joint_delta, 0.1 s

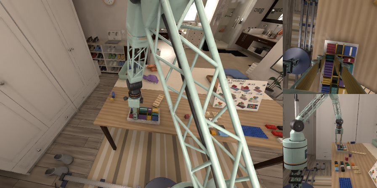R joints -32 40 124 1 17 -58, 560 335 72, 0 0 -100, 100 0 0, 39. Torso joints 147. Base. Camera 63 221 783, 73 10 -67, 13 -99 0

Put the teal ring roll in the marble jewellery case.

R500505502500492500491 B500500500
